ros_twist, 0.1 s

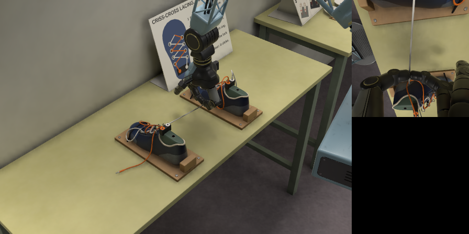R 639 -152 112, -2 -7 -100, 93 -36 0, 0, tips 0 -13 157, 30 115 165, 0 7 160, -30 113 166. Base. Camera 60 969 1087, 41 -66 -63, -86 -52 -2

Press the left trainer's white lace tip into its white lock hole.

twist: {linear: {x: -0.063, y: -0.055, z: 0.118}, angular: {x: -0.52, y: 0.22, z: -0.19}}
gripper: {position: 0.000}
thumb: {thumb_x: 0.000, thumb_y: 0.012, thumb_z: -0.009}
index: {index_x: 0.000, index_y: 0.000, index_z: 0.000}
middle: {middle_x: 0.000, middle_y: 0.000, middle_z: 0.000}
ring: {ring_x: 0.000, ring_y: -0.015, ring_z: 0.010}
cmd_vel: {linear: {x: 0.000, y: 0.000}, angular: {z: 0.00}}
